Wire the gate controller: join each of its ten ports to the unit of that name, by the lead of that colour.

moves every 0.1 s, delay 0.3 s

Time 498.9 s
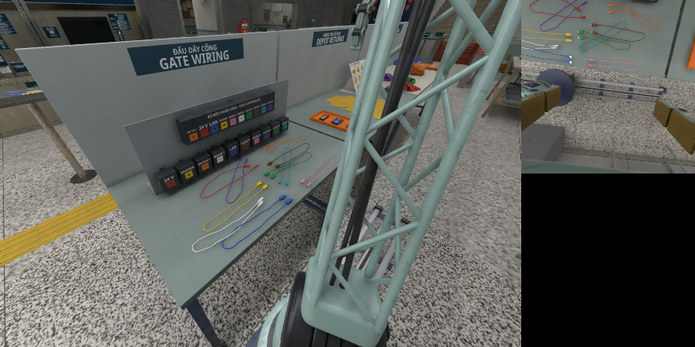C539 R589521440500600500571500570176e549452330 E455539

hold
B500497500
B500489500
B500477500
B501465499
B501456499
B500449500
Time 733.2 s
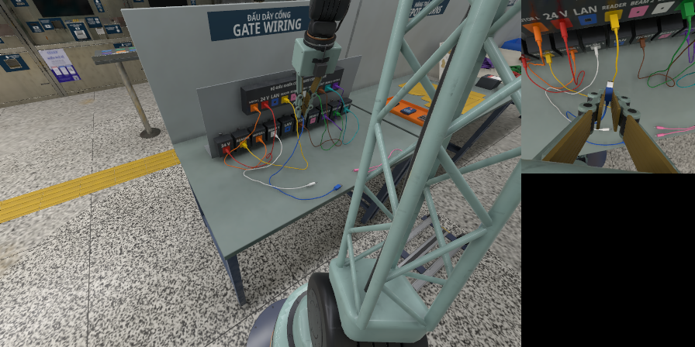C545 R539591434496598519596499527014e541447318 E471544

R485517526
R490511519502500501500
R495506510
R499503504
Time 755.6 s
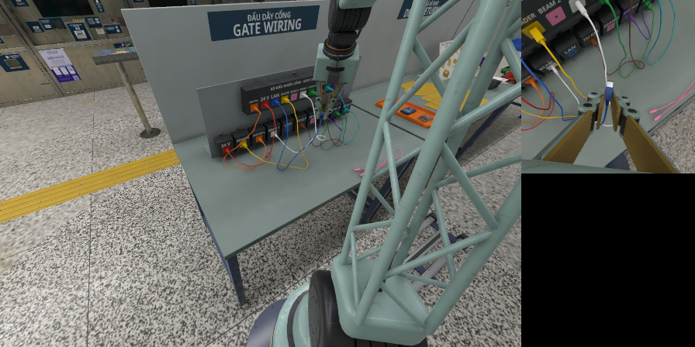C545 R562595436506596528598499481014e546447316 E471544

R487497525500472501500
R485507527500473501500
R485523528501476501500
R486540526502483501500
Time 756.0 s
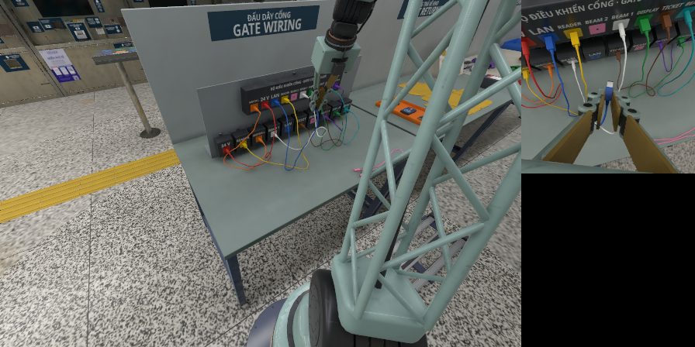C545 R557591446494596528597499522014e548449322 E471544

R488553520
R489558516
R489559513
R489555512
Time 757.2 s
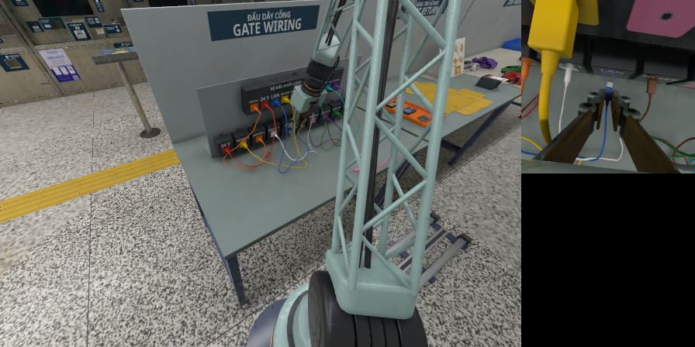C545 R544637468485596525586500550014e549471364 E471544

R499500502
R497500504
R496500506
R497500506
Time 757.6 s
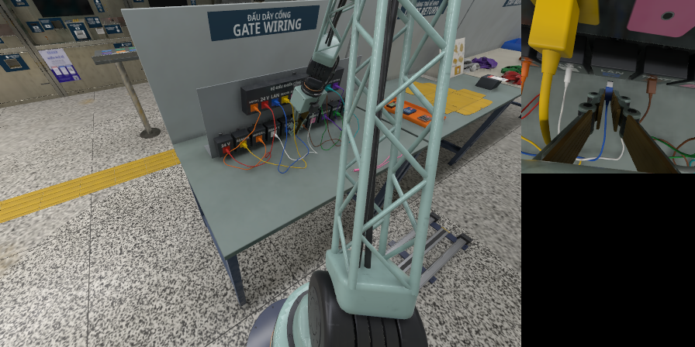C545 R544637468485596525586500550014e549472364 E471544

R497500506
R496500506
R496500506
R496501506501500500500
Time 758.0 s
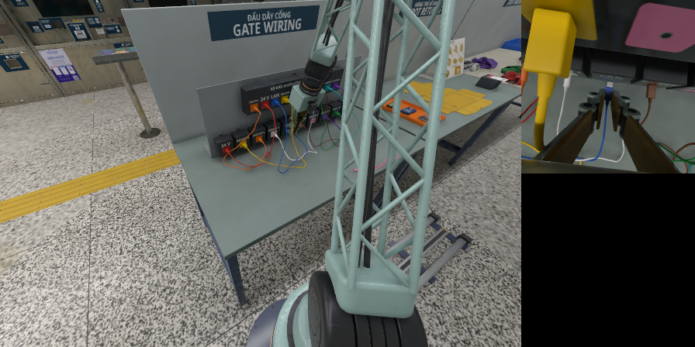C545 R542637470485596525586500550014e548472365 E471544

R495501507
R494501507
R493501509501499501500
R493501510
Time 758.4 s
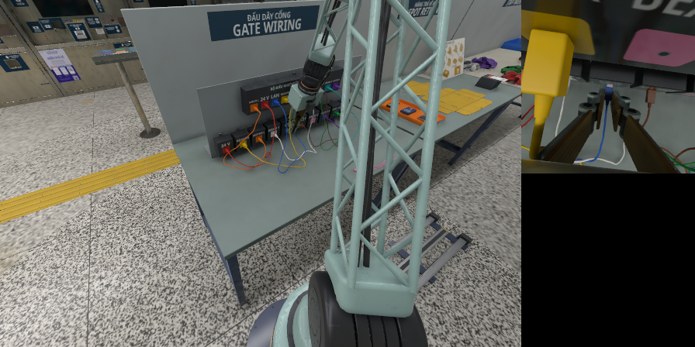C545 R541637472485596526586500550014e547473367 E471544

R494501509502500501500
hold
hold
R494501507
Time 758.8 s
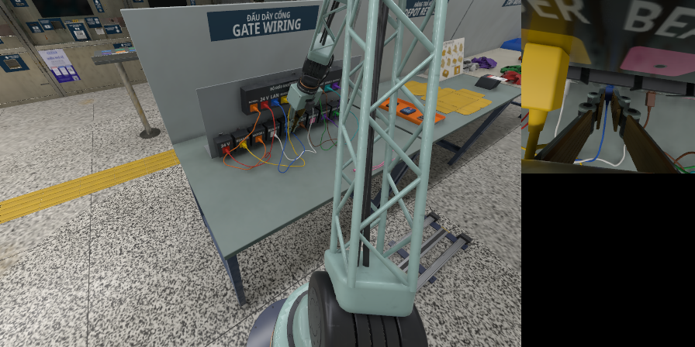C545 R540637474485596525586501551014e547474368 E471544

R495501506
R497501503
R498501500501500501510
hold
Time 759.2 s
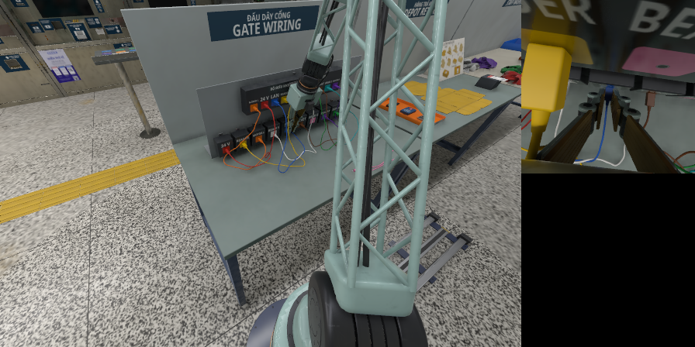C545 R540637474485596525586500551014e547474368 E471544

hold
R499500500
R501496498501500500500
R503488494
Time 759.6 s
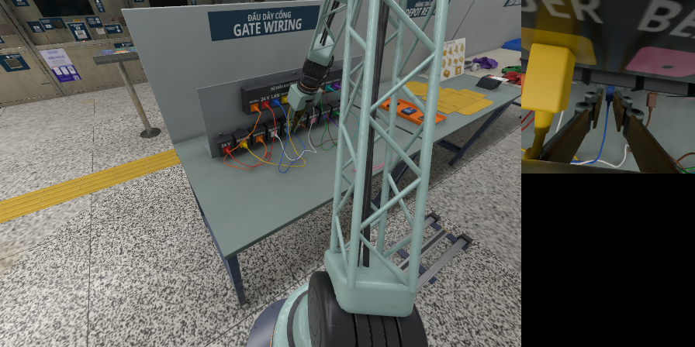C545 R540637473485595526586500551024e547474367 E471544

R506477490
R509465486
R510456483
R511451481
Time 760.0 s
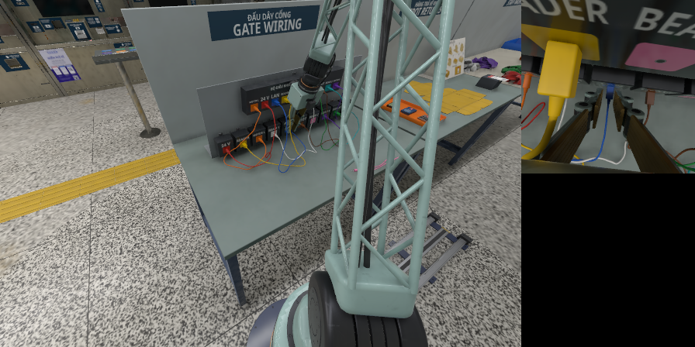C545 R541633472485595527586500551024e547472365 E471544

R511451482
R511451482
R514453480499498500497
R522462476498493500500
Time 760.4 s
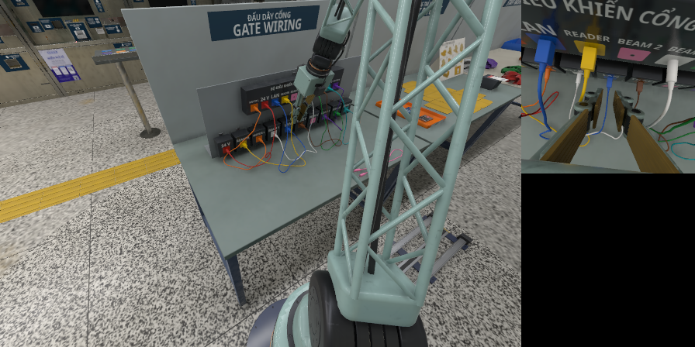C545 R545614464485595528586499550024e549462350 E471544

R529477474498488500500
R533498475498484500500
R534515476498482500500
R534523479499481500500
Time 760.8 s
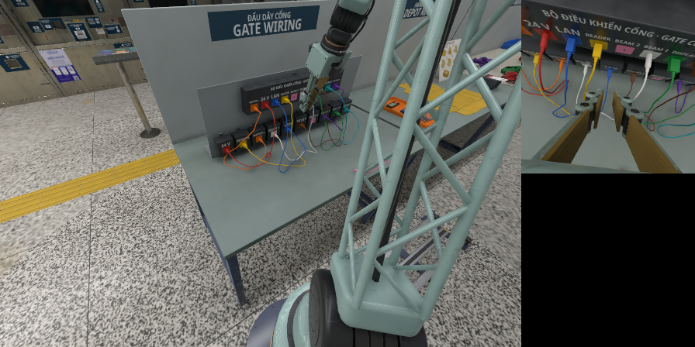C545 R553596455483595526583499556021e550454334 E471544

R533525479499481500500
R533525479498481499500
R533525479498482499500
R533524479499482499500
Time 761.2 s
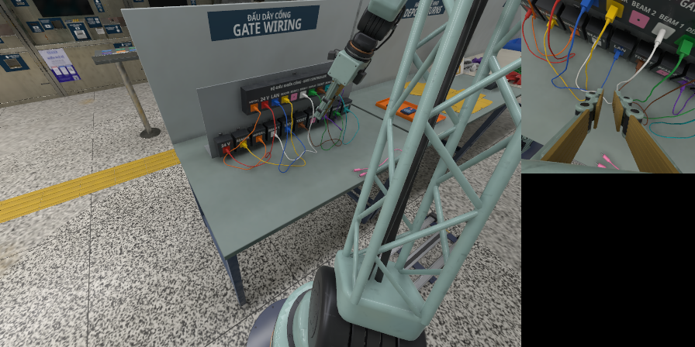C545 R567601444476595521564499577021e559454333 E471544

R533525480499481498500
R533525479499481498500
R533525480499481498500
R533524479499481498500
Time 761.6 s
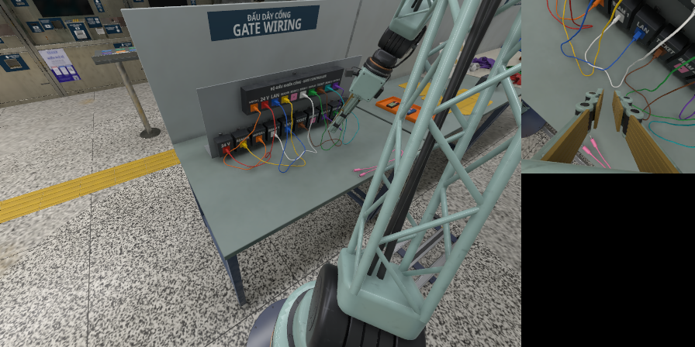C545 R582612435471595513540500592021e569458338 E471544

R532524480499482499500
R533524479499482498500
R532524480499482498500
R527521482499484498500
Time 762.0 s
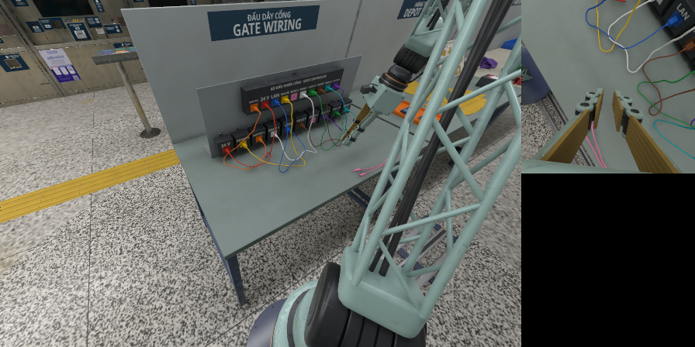C545 R596623426470595504512499599021e579463343 E471544

R524518485499487498500
R517512489499490498500
R511508493499493498500
R505503497
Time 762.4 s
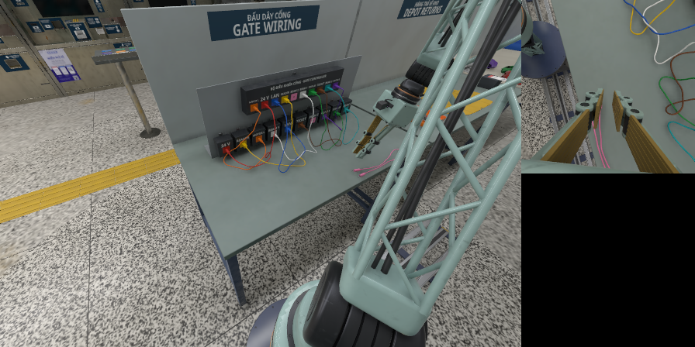C545 R609633418470595497487499599021e589469348 E471544

hold
hold
hold
hold
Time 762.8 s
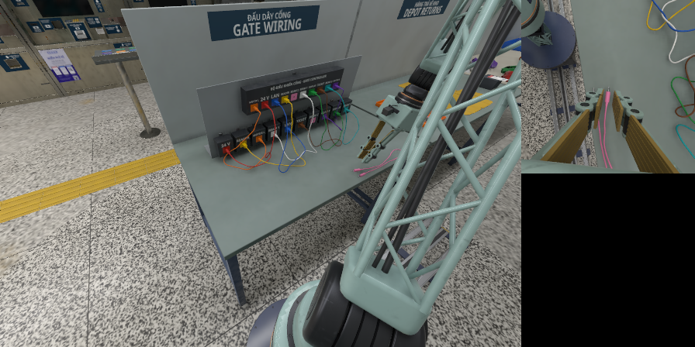C545 R613636415471596494479500598021e593472349 E471544

R501511501500500500496
R502522501
R502530502
R502528501
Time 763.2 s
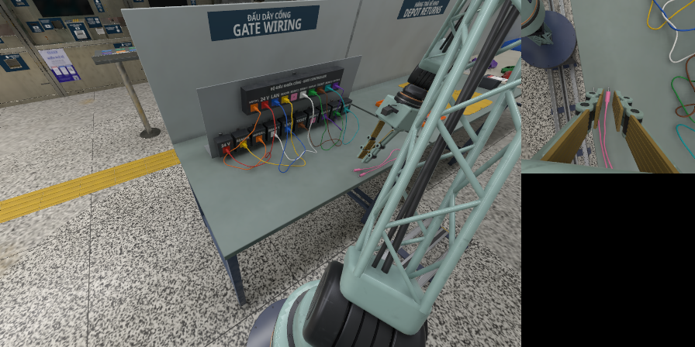C545 R613636415472596494478500598021e592472349 E471544

R503523501
R502515500
R501508500
hold
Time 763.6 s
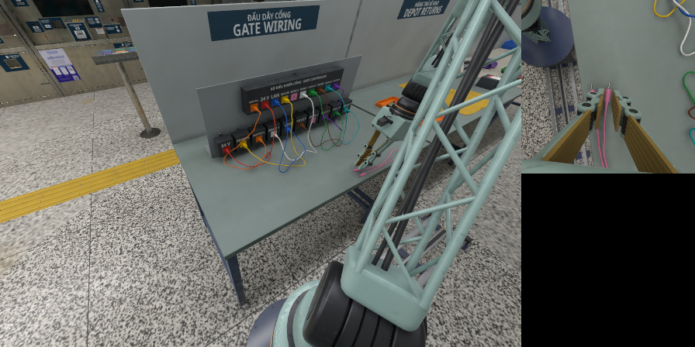C545 R614648415471595493478501598017e597477355 E471544

R500500500
R500500500500500500483
hold
hold
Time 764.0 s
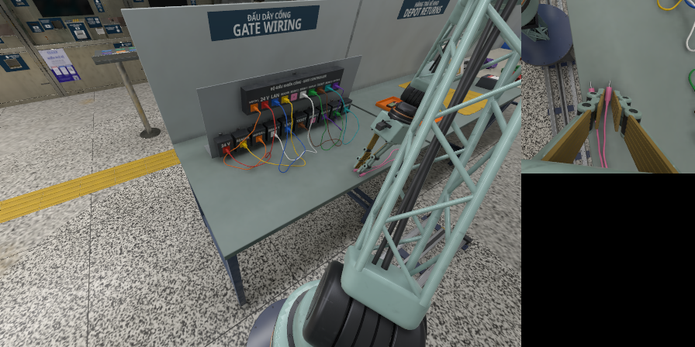C545 R615651416471596493478500598017e598480358 E471544

hold
hold
hold
hold
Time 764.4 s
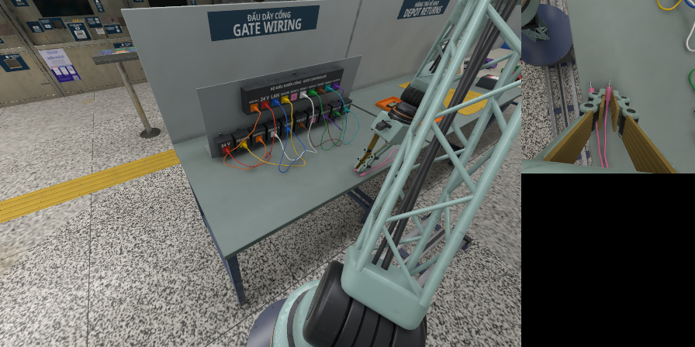C545 R615651416471596493478500598011e598480358 E471544

hold
R499489500
R499477502500501500500
R495465509500506500500
R490459519500513500500
R484456530500520500500
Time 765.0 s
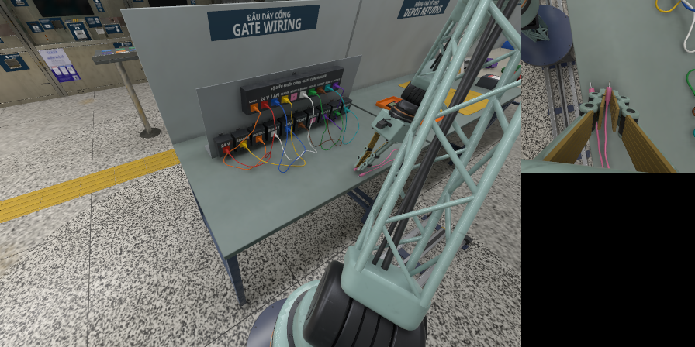C545 R615648416471596494479500598010e598479357 E471544

R480458538500525501500
R478460542500527501500
R478460542501527501500
R477461543502527501500
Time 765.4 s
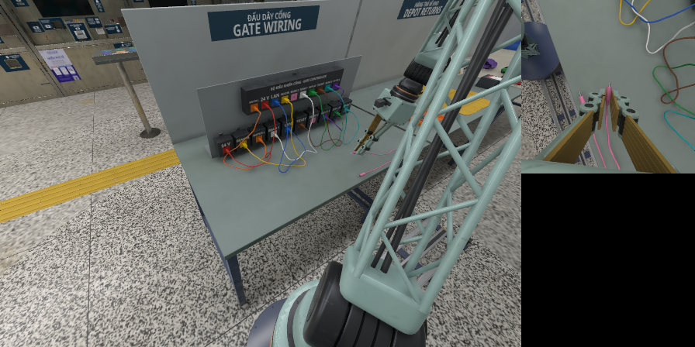C545 R610630426472596500502500600010e590471350 E471544

R477462544502527501500
R477462544502528501500
R477462544502528501500
R477463544502527501500
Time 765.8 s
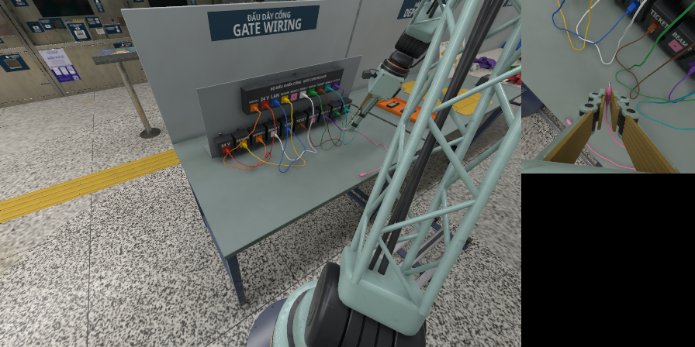C545 R600613444475596511541501591010e580466347 E471544

R477471545502527501500
R478496542502522500500
R480524537502515500500
R487547530502508501500
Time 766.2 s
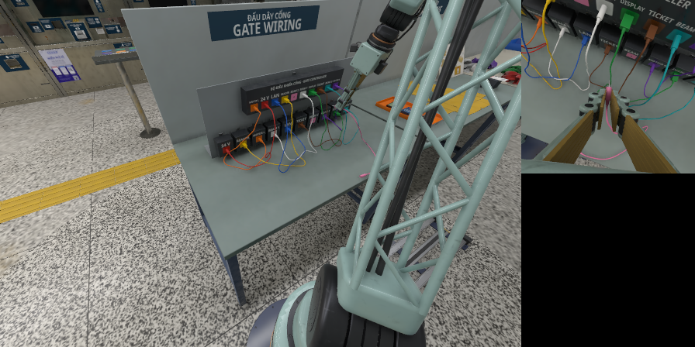C545 R590596463481596520575501566010e571463346 E471544

R494556522
R499559520
R501557520
R502549518
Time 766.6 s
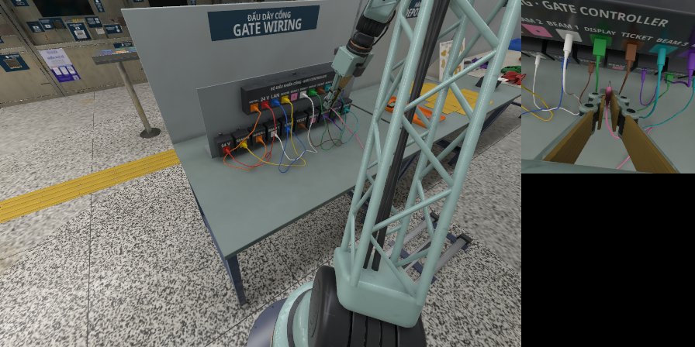C545 R583608478485596523586501551010e566469357 E471544

R502541515
R500528512
R498518510
R498508505501500499500
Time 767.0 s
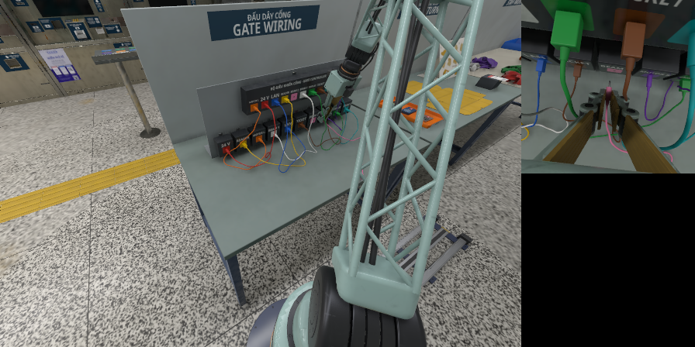C545 R583630486484596524586501551010e569480371 E471544

hold
R500501500
hold
hold
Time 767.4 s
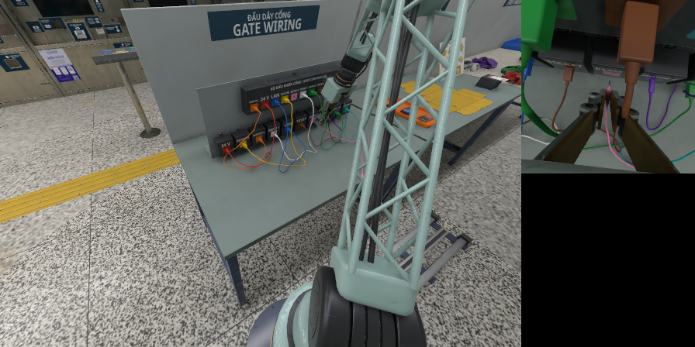C545 R582637489485596525586500551010e570485377 E471544

hold
R499500502500501500500
R497500505500502500500
R496500506
R496500506
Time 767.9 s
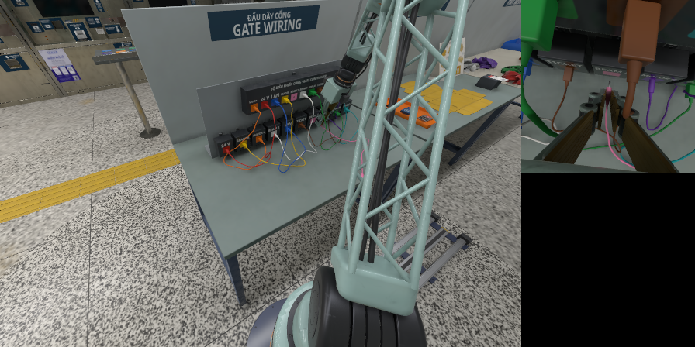C545 R582637489485596525586500551010e570485377 E471544

R497499505
R497500505
R497500505501500500500
R497500505
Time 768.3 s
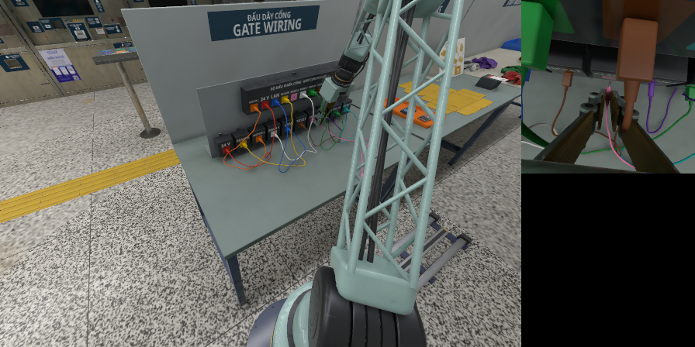C545 R581637492486596525587500549010e569486378 E471544

R496500505501500501500
R496500506
R496499506
R495499507
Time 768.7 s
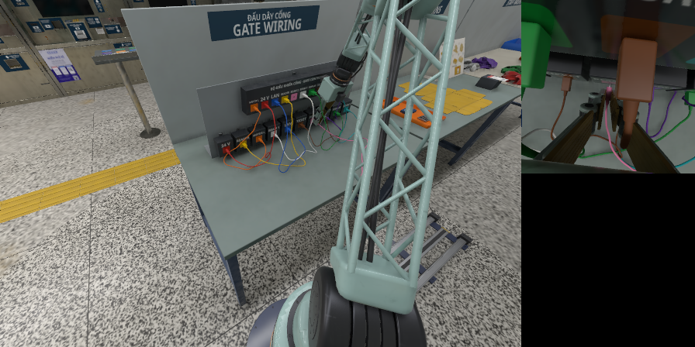C545 R579637494486596525587500549010e568487379 E471544

R494500507502500500500
R494500507
hold
R495500507
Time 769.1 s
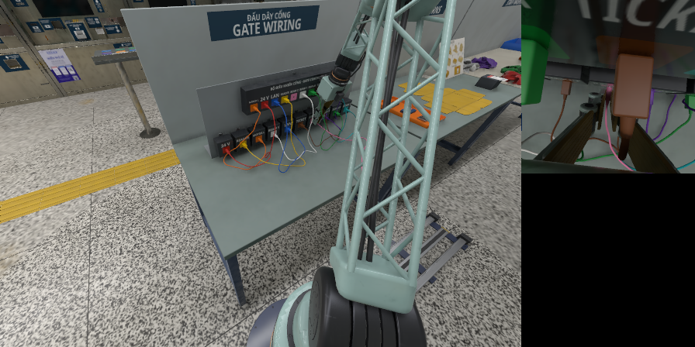C545 R578637495486596525587500549010e568488380 E471544

hold
hold
R496500503
R498500500502500502510
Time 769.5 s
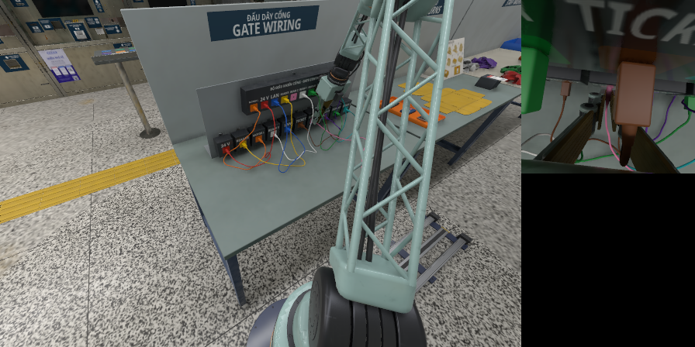C545 R578637496486596525587500549010e567488380 E471544

R498500499
hold
hold
R501498500
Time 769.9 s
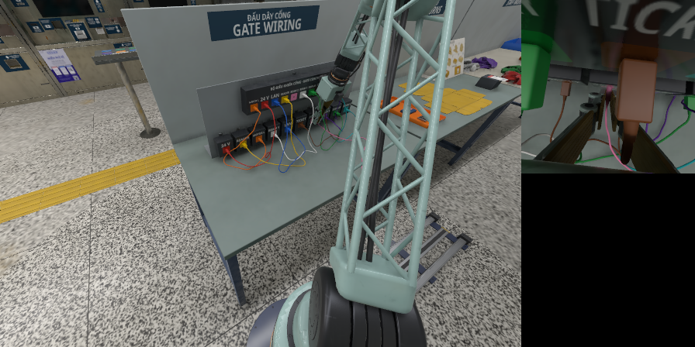C545 R578637495486595526587499549011e567488380 E471544

R503490496
R506480491
R508465485
R510455482
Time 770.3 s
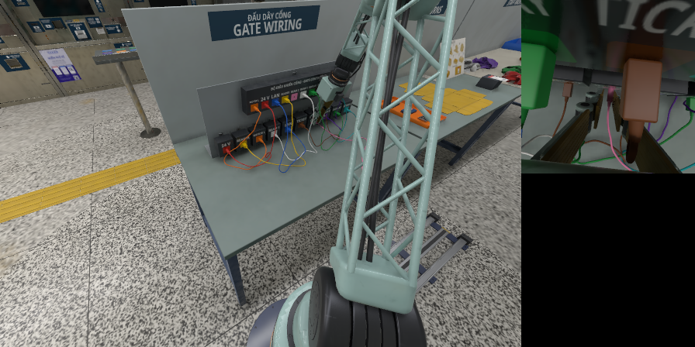C545 R578636495485595527587500549021e568487379 E471544

R512446480
R513443479
R513444477499502500500
R514447475499507500505
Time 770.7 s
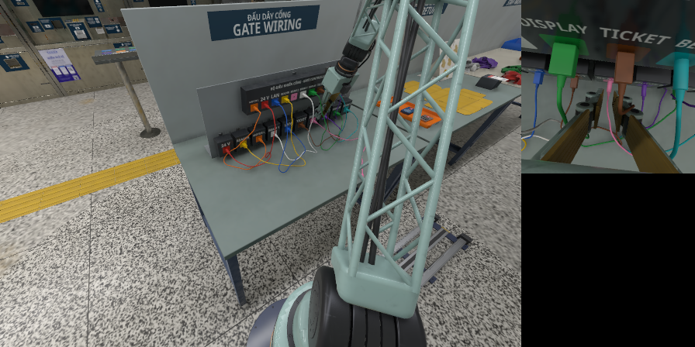C545 R581623490485595528587500549021e568479370 E471544

R513464474498516499500
R512482474497524499500
R510497477497528499500
R509504478498529499500
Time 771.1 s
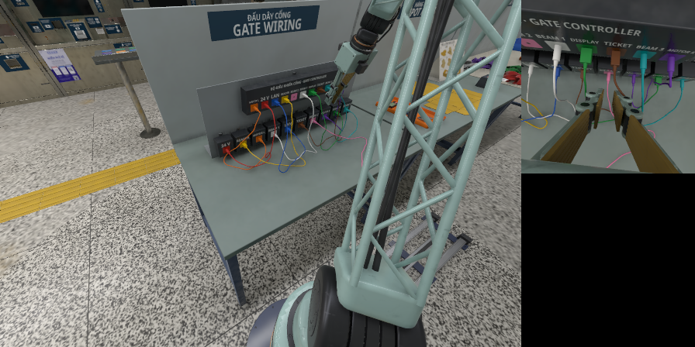C545 R587599479486595529590499544021e567467354 E471544

R507509480498529499500
R507511481497529499500
R507511482497529498500
R507512482497529498500
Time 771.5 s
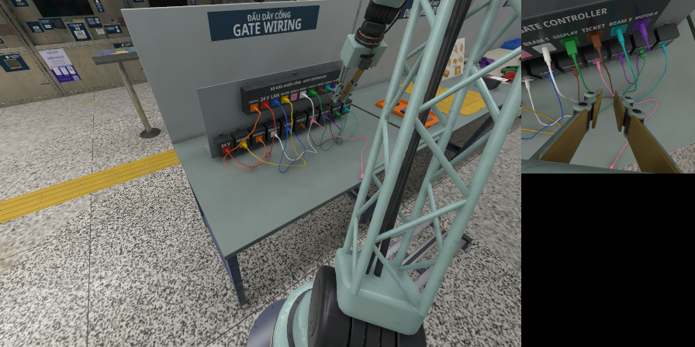C545 R592595469498595530600500507026e563460343 E471544

R506512481497529499500
R507513482497529500500
R507512481498529500500
R507513481498529499500
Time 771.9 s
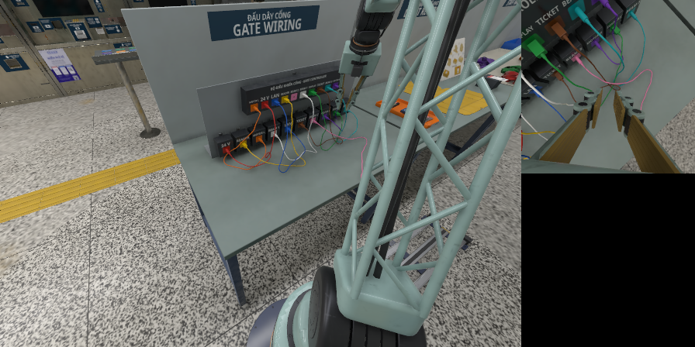C545 R595599461511596526593499463026e560458341 E471544

R506512481497528500500
R506512482497528500500
R507512481497529500500
R506511482498529501500
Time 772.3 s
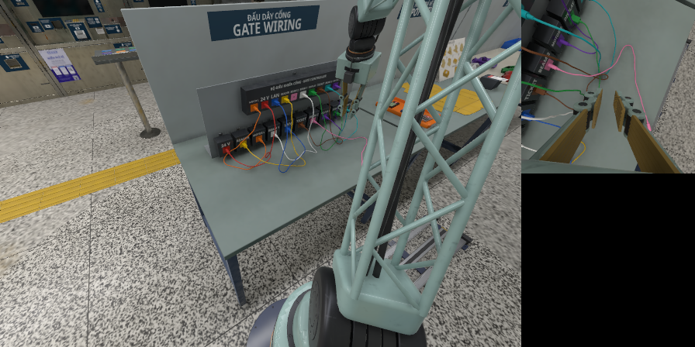C545 R598605452520597516568498427026e558459342 E471544

R507512482498529501500
R506512481498529501500
R506512482498528501500
R507511481499528501500
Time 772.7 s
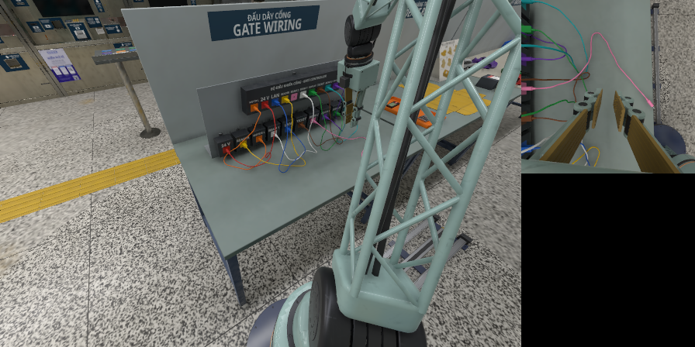C545 R600610444523597504531497405026e559461346 E471544

R507511482499529501500
R506512481499529502500
R505512482499528502500
R506511481499528501500
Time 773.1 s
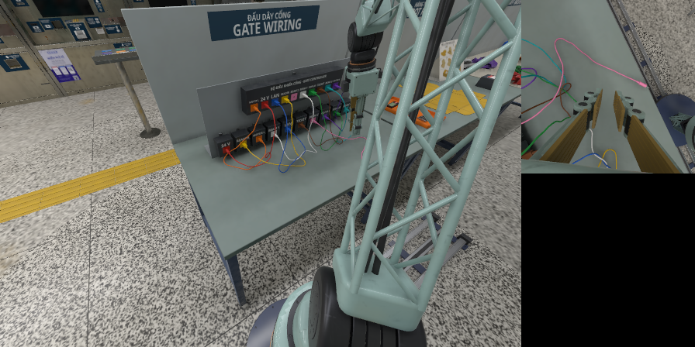C545 R603615436521598494488496401026e562463349 E471544

R506512482499528501500
R507512481500528502500
R507512481500529502500
R506511481500529502500
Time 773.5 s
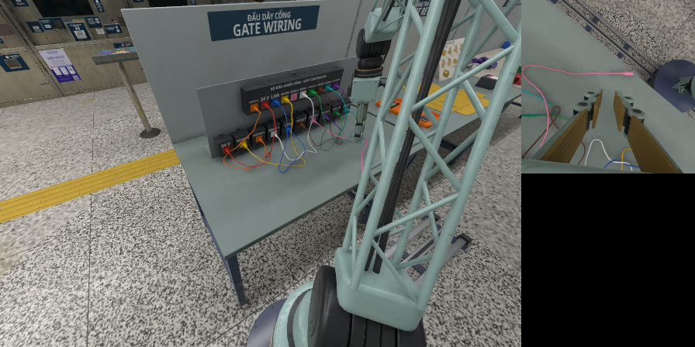C545 R606620428514598485447495415026e566465351 E471544

R506512482500528501500
R506511482501528501500
R506511482501528501500
R507511482501528501500
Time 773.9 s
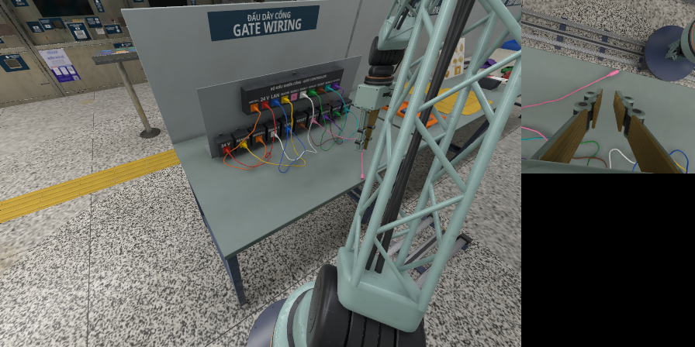C545 R608625420504598482416493446026e573466351 E471544

R506511482501528501500
R506511483501526501500
R505509485501523501500
R504508488501519500500
